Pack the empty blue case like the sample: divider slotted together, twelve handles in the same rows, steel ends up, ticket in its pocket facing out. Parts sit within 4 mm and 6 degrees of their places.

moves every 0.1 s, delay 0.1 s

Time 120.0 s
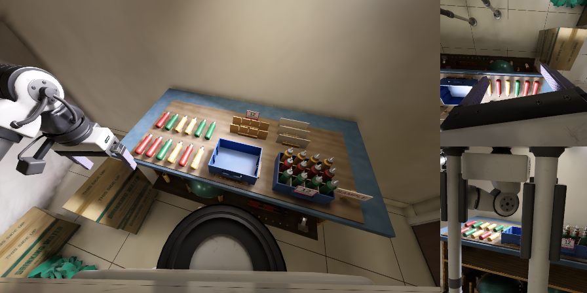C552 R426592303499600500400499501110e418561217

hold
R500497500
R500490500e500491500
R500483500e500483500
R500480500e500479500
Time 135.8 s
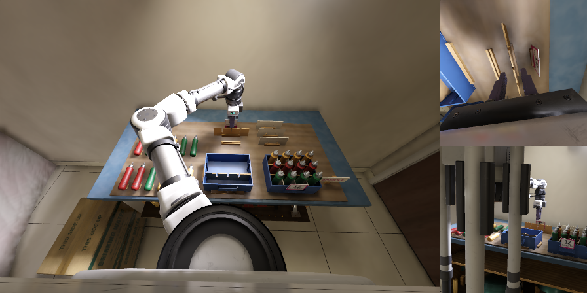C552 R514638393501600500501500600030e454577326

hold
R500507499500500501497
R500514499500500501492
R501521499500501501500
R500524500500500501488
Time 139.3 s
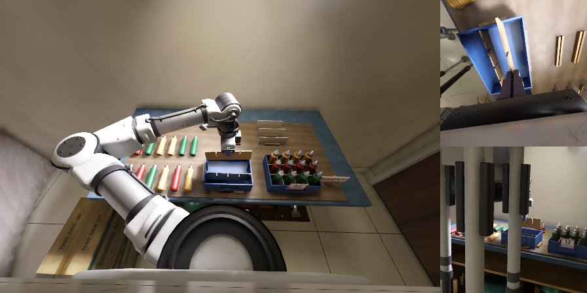C552 R508630338505600500501500600002e425574297

hold
hold
R500501500500500499500
R501502500
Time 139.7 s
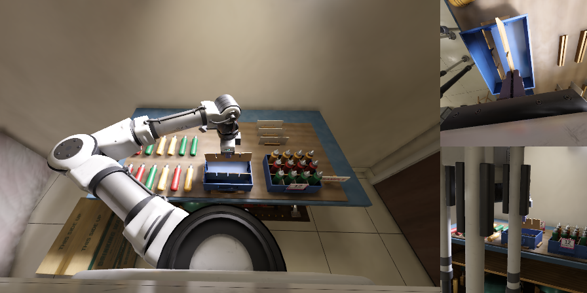C552 R508630338505600500502500600002e425573297

R500505500
R500507500500501500500
R499507500
R498505501500500501500
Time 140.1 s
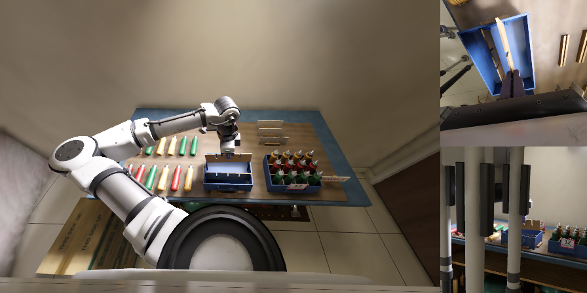C552 R508632338506600500502500600002e425575297

R498504501500500502500
R499503500500500502500
R500503500500500502500
R500503500500500502500
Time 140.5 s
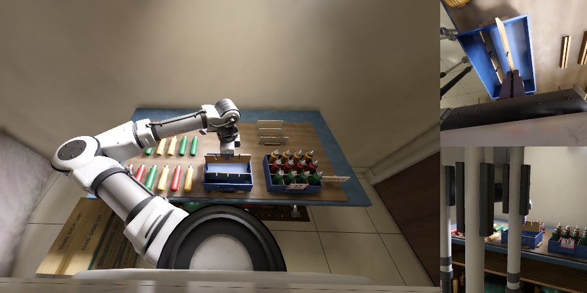C552 R508633338504600500502500600002e425575298

R501504500500500502500
R501505500500500502500
R502509500500500502500
R502513500
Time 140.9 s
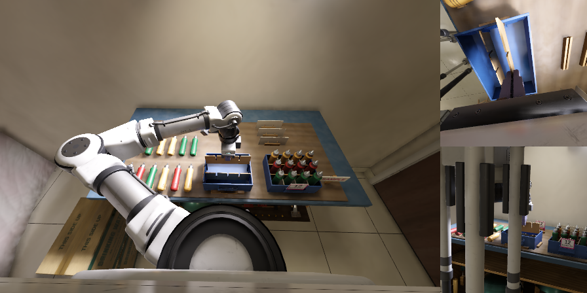C552 R508635338501600500502500600002e427575300

R501517500500500501500
R500519500
R500520500e501507501
R501520500e501507501
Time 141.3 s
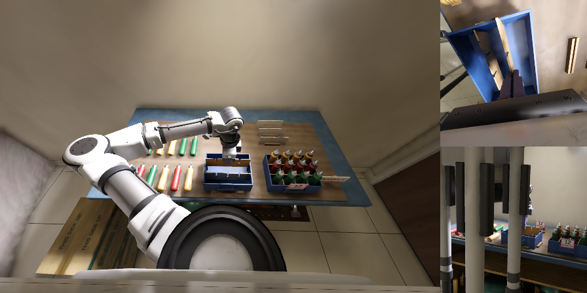C552 R508643338500600500502500600002e427578300

R501516500
R500513500
R500507500
hold
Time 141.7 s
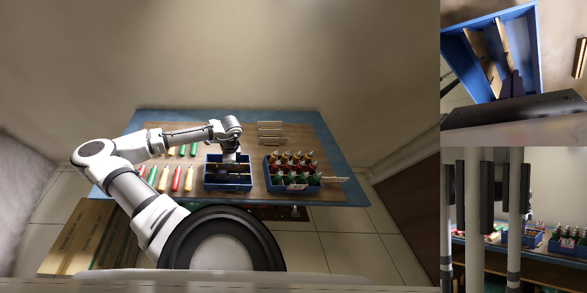C552 R509650338500600500502500600003e428582301

hold
R500501500500500500514
hold
hold
hold
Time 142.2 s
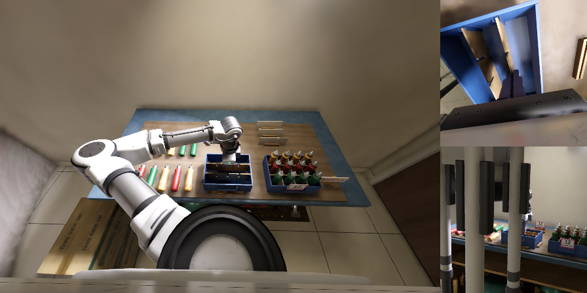C552 R509650338500600500502500600010e428582301

hold
hold
R500495500
R500487500
